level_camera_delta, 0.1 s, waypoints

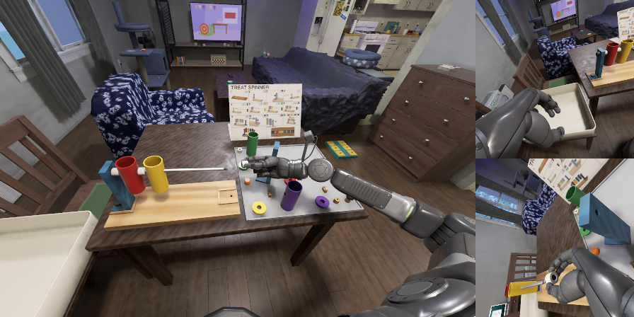R 44 389 406, -98 -1 -18, -16 53 83, 16, tips 15 32 124, 24 63 125, 6 63 125, -10 43 55, -22 42 51. L -587 304 -23, 32 94 13, 37 0 -93, 26, tips 15 -26 124, 24 -67 126, 6 -67 126, -10 -41 66, -21 -39 60. Base. Head -21 37. Camera 579, 2 67 75, 100 -4 0

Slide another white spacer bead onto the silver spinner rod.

R467516495493505508485t501511497i498492497m499494498r500500500l501499501 L500500500501500500499t500500500i500500500m500501499r500500499l500500500 B500500500 E503500
